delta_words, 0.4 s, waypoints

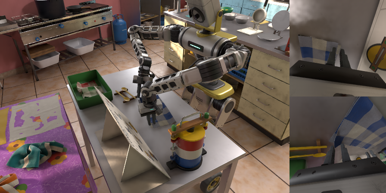R -50 720 1081, -16 85 -50, 87 -11 -47, 20. L 10 727 850, 5 100 6, -96 6 -27, 14. Base. Camera 757, -2 56 83, 100 4 0

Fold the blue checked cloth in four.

R right 20 up 42 near 16 tipaway 8 cw 7 open 3 L left 6 up 36 near 3 tipaway 1 cw 14 tipleft 3 open 11 B500500500
